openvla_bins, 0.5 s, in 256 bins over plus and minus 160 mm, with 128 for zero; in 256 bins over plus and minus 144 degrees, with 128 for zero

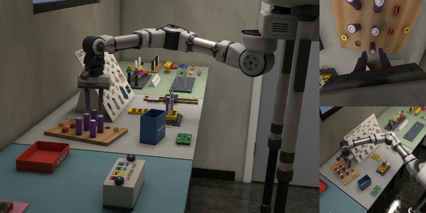R -239 2 1632, -4 96 27, -100 -4 0, 34. Base. Camera 548, 4 -96 -28

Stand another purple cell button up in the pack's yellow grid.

128 133 130 128 128 128 25 128 128 128
